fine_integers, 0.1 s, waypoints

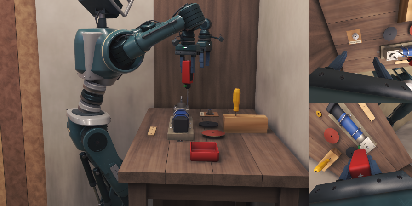R 392 -150 271, 1 0 -100, -51 86 0, 42. L 582 4 279, 1 -1 -100, -78 -62 0, 78. Base. Camera -495 -1704 448, 41 89 -18, 91 -42 0
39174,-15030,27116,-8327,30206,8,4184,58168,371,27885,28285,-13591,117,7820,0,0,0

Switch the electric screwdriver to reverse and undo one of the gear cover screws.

39164,-14983,25947,-8388,30206,44,3183,58200,318,27790,28286,-13592,99,7820,-9,16,2
